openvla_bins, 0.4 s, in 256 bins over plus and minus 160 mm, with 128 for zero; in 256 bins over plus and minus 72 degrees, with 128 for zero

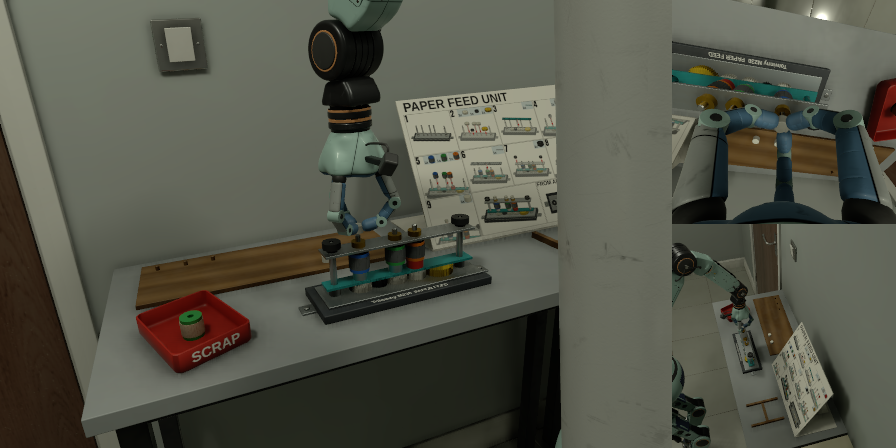R 30 11 693, 7 94 34, -100 6 4, 11, tips 0 -15 132, 10 6 132, -12 7 132. Base. Camera 357, -7 -94 -34

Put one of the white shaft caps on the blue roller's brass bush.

128 131 129 128 128 128 0 128 128 128 128 128 128 127 127 128 128 128 128
